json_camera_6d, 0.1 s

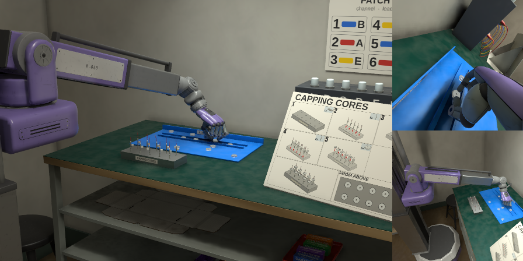R 71 42 1881, 0 97 25, 88 12 -46, 0, tips 18 33 104, 19 61 105, 7 32 72, -8 28 66, -17 31 58. Base. Camera 1341, 0 -97 -26
{"arm": {"position": [0.071, 0.042, 1.881], "rotation": [0.478, -0.222, 0.850, 0.879, 0.123, -0.462], "gripper": 0.000, "thumb": [0.018, 0.033, 0.104], "index": [0.019, 0.061, 0.105], "middle": [0.007, 0.032, 0.072], "ring": [-0.008, 0.028, 0.066], "little": [-0.017, 0.031, 0.058]}, "base": [0.000, 0.000, 0.000]}

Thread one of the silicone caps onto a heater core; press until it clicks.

{"arm": {"position": [0.069, 0.032, 1.875], "rotation": [0.478, -0.222, 0.850, 0.879, 0.122, -0.462], "gripper": 0.000, "thumb": [0.018, 0.037, 0.102], "index": [0.020, 0.056, 0.102], "middle": [0.007, 0.033, 0.070], "ring": [-0.008, 0.029, 0.064], "little": [-0.017, 0.031, 0.058]}, "base": [0.000, 0.000, 0.000]}
